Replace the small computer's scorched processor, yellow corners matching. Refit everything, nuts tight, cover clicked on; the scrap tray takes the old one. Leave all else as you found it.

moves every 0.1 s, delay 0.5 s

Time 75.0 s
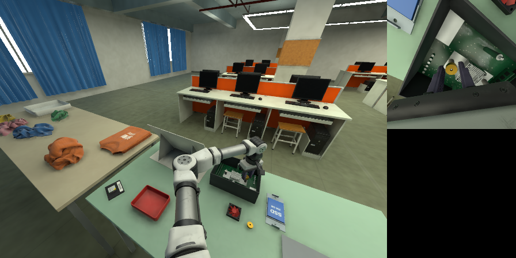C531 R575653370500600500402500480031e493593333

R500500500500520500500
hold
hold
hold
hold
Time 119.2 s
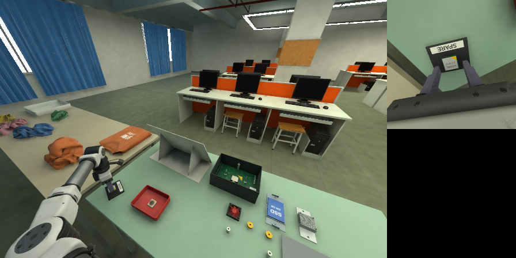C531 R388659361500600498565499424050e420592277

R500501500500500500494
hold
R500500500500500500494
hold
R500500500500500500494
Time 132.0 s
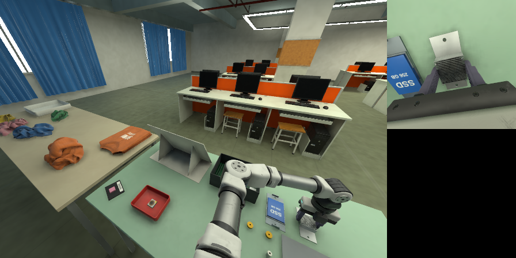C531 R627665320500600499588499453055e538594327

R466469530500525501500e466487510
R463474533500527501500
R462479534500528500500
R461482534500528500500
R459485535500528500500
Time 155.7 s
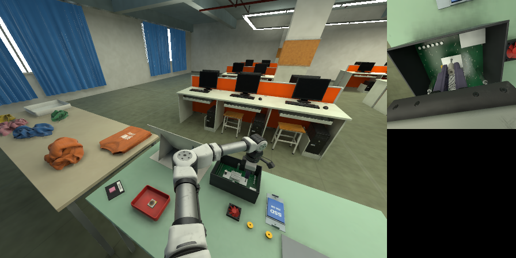C531 R575650370500600499454499411013e493588334

R500509500
R500511500
R500512500
R500512500
R500512500
R500510500
R500506500
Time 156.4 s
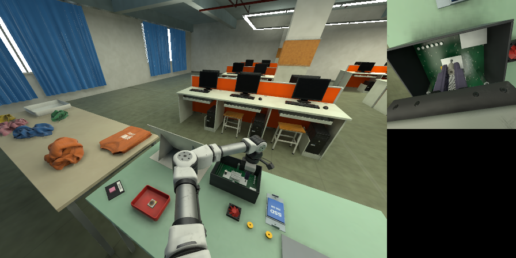C531 R575652370500600499454499411013e493589334

R500504500
hold
hold
R500501500500500500512
hold
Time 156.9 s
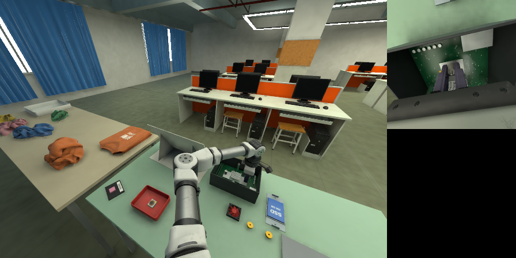C531 R575658370500600499454499411013e493592333

hold
hold
hold
R500500500
hold
hold
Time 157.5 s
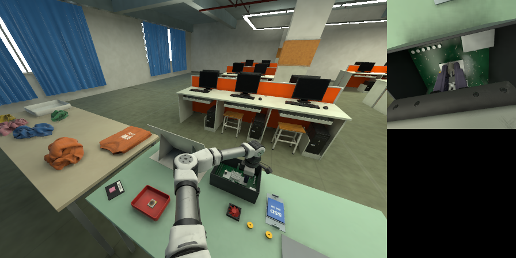C531 R575659370500600499454499411017e493592333

R500495500
R500489500
R500479500
R500471500500500500510
R499466497500498500500
R498465493500493500500e495485500
R496470483500482500500e490490499
R494477471500471500500
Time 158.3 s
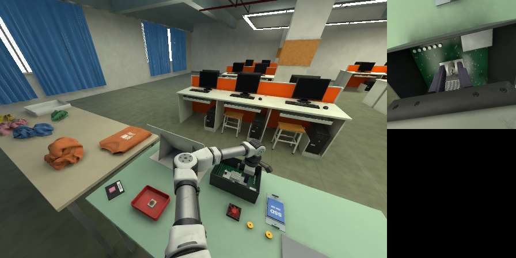C531 R575657370500600499454499411025e493591333

R491486458500463500500
R489494450500458500500
R488503446499455500500
R488511446499455500500
R488518447499455500500
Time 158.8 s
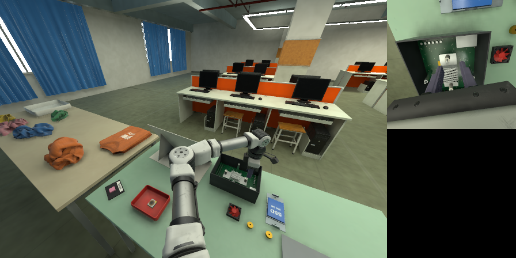C531 R574640365500600499470500405035e490584333

R489522449499455500500
R490528453499455500500
R491532459499455500500e493520497
R493532470499456500500e495524497
R496530480499459499500
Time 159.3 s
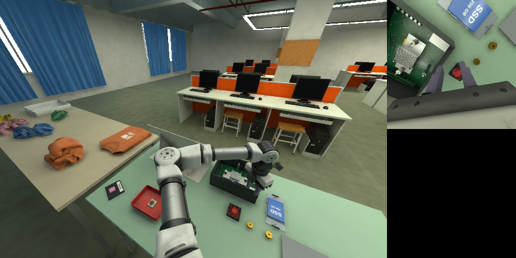C531 R568640340500600500543500410035e479583331

R498523490499469500500
R499515496500480500500
R499507499500490500500
R499502500500497500500
R500500500
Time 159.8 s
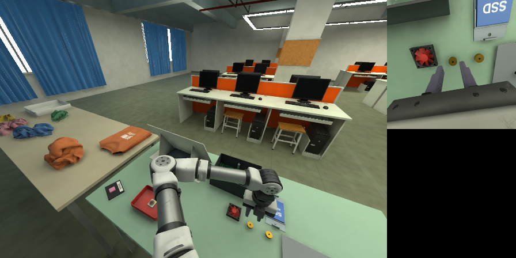C531 R564654319500600499595500467035e474591329

hold
hold
R500503501
R500507501
R500512501
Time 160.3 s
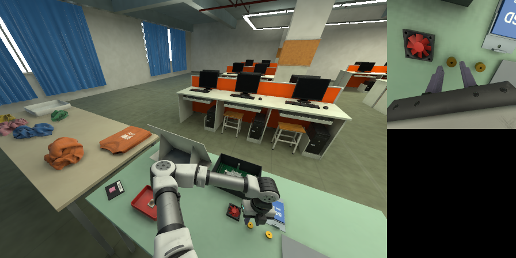C531 R563660317500600499600500493035e473596328

R501514501
R501514500
R500511500500500500464
R499506501
R499503500
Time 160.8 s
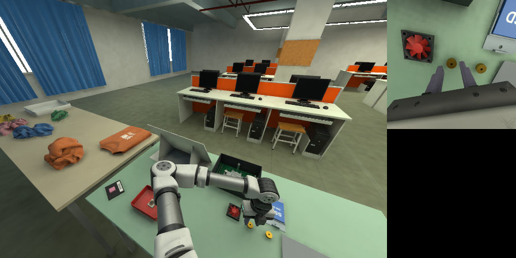C531 R563661317500600499600500492035e474596328

hold
hold
hold
hold
hold
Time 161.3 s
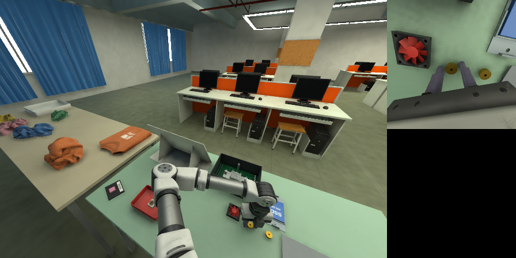C531 R563667318500600499600500492033e474599328

R500496500
R500489501500499500500
R500478503500495500500
R499469508500489500500
R496462518500478500500
R494460530500468500500
R492463540500462500500
R490468546500460500500
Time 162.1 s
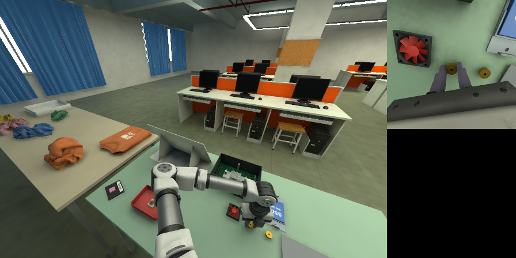C531 R563665318500600499600500493023e474598328

R489473551500459500500
R489478553500459500500e500492500
R489484555500458500500
R488489556500458500500
R488494557501459501500
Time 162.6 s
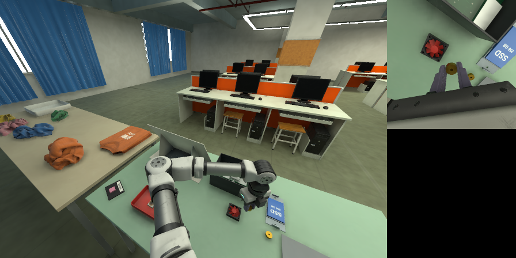C531 R561647329500600499594500535023e471590328

R489499557501459501500
R489508553501460500500
R490515547501464500500
R493522534501472500500
R496526521501482500500
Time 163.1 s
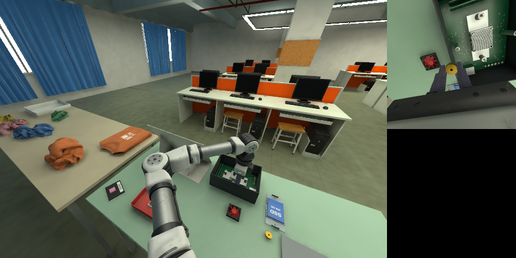C531 R555638357501600499545501589023e470586328

R498523510500491500500
R500516503500497500500
R500508500
hold
R500500500
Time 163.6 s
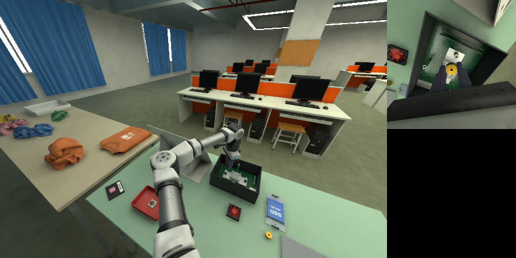C531 R550642382500600499481501598023e477587330

hold
hold
R501501500
R501502500
R501504499
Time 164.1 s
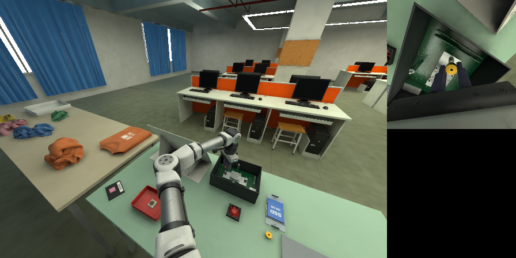C531 R550649384500600499473501596023e477590330

R500504499
R500505500
R500506500
R500508500
R500508500
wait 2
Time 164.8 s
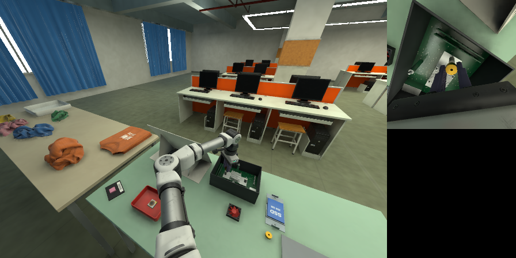C531 R550651384500600499473501596023e478591330

R501502500500525500500
R501502500500550500500
R501502500500563500500e500502500
R501502500500564500500
R501502500500564500500
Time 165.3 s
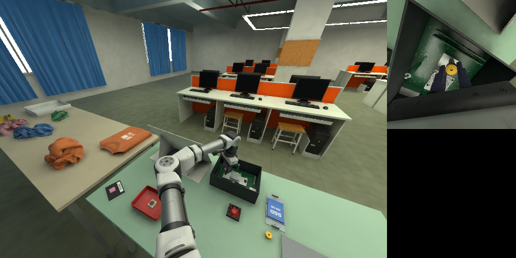C531 R550654384500600499473501596023e478592330

R501502500500563500500
R501502500500563500500
R501502500500564500500
R500502500500564500500
R500502500500564500500
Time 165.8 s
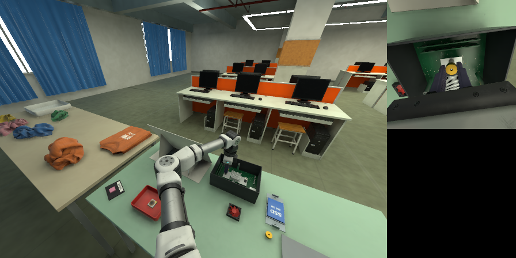C531 R550653384500600499549501587023e478591330

R501502500500564500500
R501502500500564500500
R501502500500564500500e502502501
R500502500500564500500
R500502500500563500500
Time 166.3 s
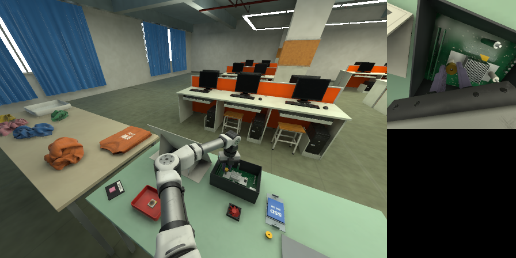C531 R550653384500600499600500494023e478589331

R500502500500563500500
R500502500500564501500
R500502500500564500500
R500502500500564500500
R501502500500564500500
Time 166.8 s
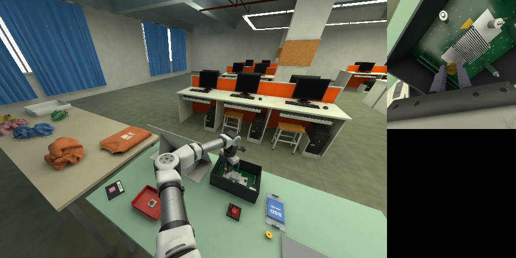C531 R550653384501600499538499407023e478589331

R500502500500564500500e502503501
R500502500500561500510
R500502500500550500508
R500502500500533500500
R501502500500496500500
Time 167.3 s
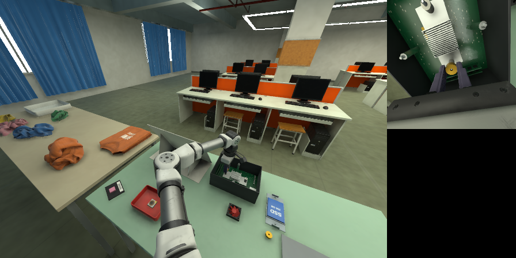C531 R550653384500600499433499426023e478588331

R501501500500460500500
R500500500500441500500
R499500500500437500500
R499500501500437500500
R500500500500437500500
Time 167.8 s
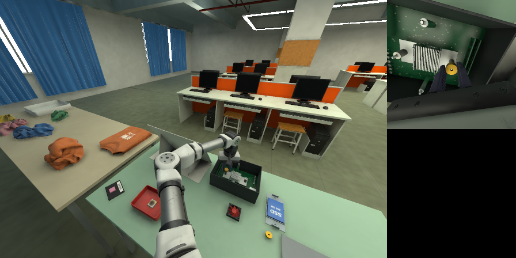C531 R550654384500600499400500508030e478588331

R500500500500437500500e500504500
R500500500500437500500
R500500500500437500500
R500500500500437500500
R500500500500437500500
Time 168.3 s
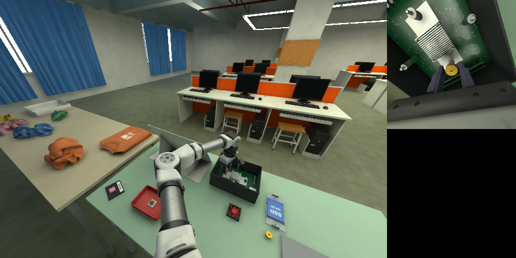C531 R550654384500600499433499426031e478588331

R500500500500437500500
R500500500500437500500
R500500500500437500500e499505499
R500500500500437500500
R500500500500437500500
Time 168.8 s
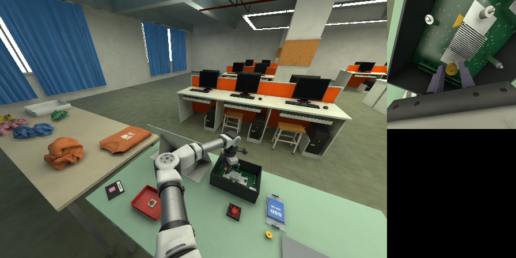C531 R550654384500600499538499407031e478589331

R500500500500437500500
R500500500500437500500
R500500500500437500500
R500500500500437500500
R500500500500437500500
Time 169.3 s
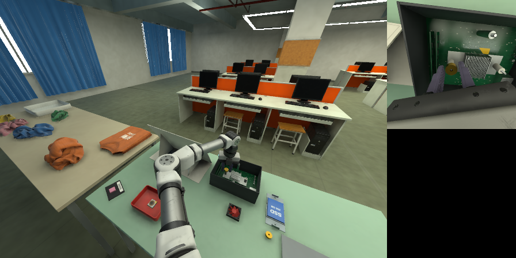C531 R550654384500600499599499483031e478590330

R500500500500439500469
R500500500499450500500
R500500500499464500500
R500501500500481500500
R500501500500493500500
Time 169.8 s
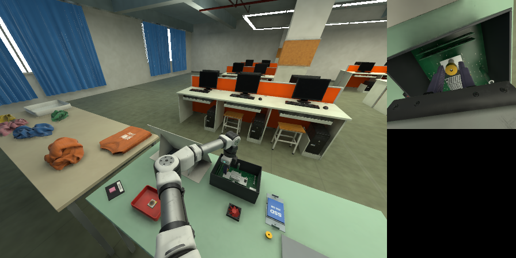C531 R550654384501600499558500581031e478591330

hold
hold
hold
hold
R500500500500525500500e500502500
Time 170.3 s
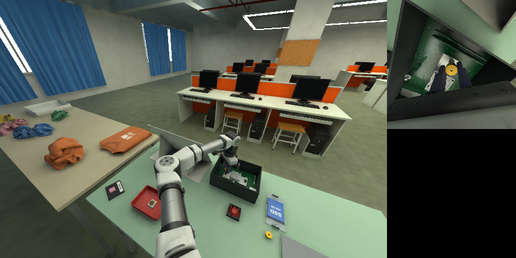C531 R550654384500600499474501597024e478592330

R501500500500550500500
R501500500500562500500
R500500500500563500500
R500500500500563500500
R500500500500563500500
R500500500500563500500
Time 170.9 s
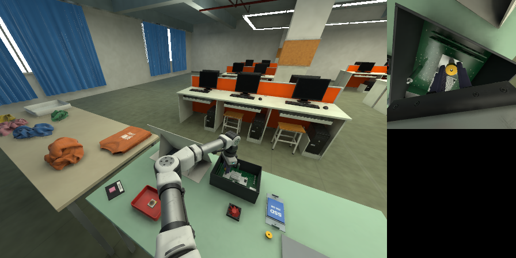C531 R550653384500600499495501600023e478591330

R501500500500563500500
R501500500500563500500
R501500500500563500500
R500500500500563500500e500502500
R500500500500563500500
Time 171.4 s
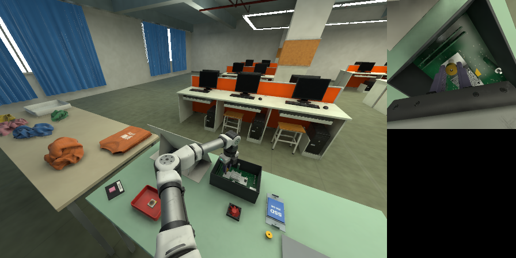C531 R550653384500600499588501548023e478590330

R500500500500563500500
R501500500500563500500
R501500500500563500500
R501500500500563500500
R500500500500563500500
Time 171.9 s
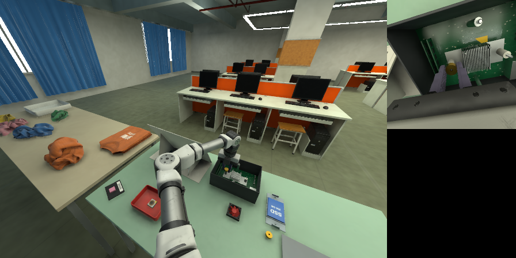C531 R550653384500600499581500442023e478589331

R500500500500563500500
R500500500500563500500
R501500500500563500500
R501500500500563500500e502502501
R501500500500561500510
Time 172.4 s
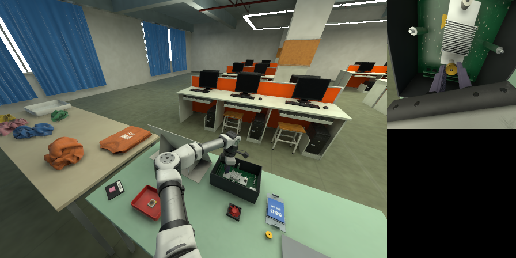C531 R550653384500600499483499401023e478588331

R500500500500551500507
R500500500500533500500
R500500500500495500500
R500500500500459500500
R500500500500440500500
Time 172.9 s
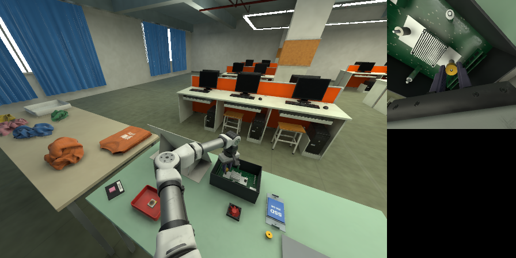C531 R550653384500600499404500472023e478587331

R500500500500437500500
R500500500500437500500e502504501
R500500500500437500500
R500500500500437500500
R500500500500437500500
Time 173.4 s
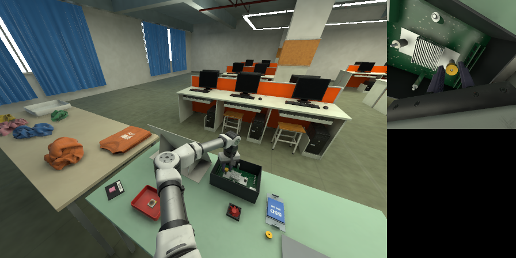C531 R550653384500600499401500484030e478587331

R500500500500437500500
R500500500500437500500
R500500500500437500500
R500500500500437500500
R500500500500437500500
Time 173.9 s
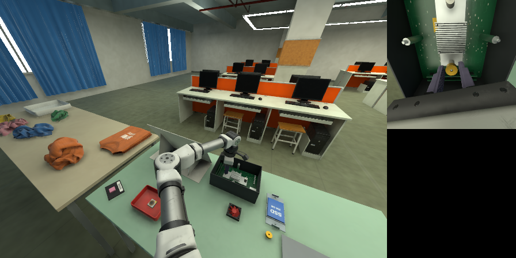C531 R550654384500600499483499402030e478589331

R500500500501437500500e500505500
R500500500501437500500
R500500500500437500500
R500500500500437500500
R500500500500437500500
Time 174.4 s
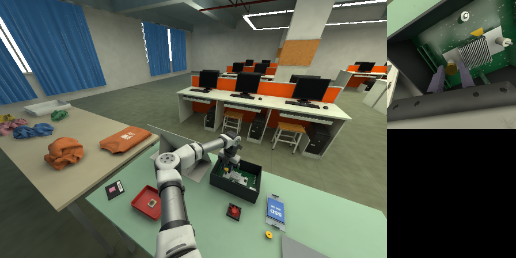C531 R550654384500600499581499442030e478589331

R500500500500437500500
R500500500500437500500
R500500500500437500500
R500500500500439500469
R500500500500450500500
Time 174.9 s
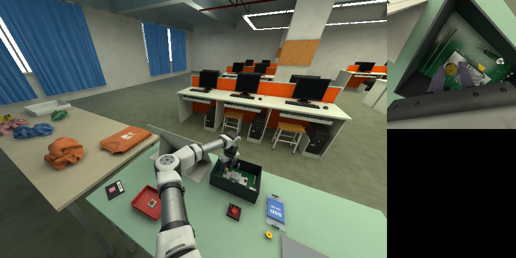C531 R550654384500600499588500548030e478590330

R500500500500464500500
R500500500500481500500
R500500500500493500500
hold
hold
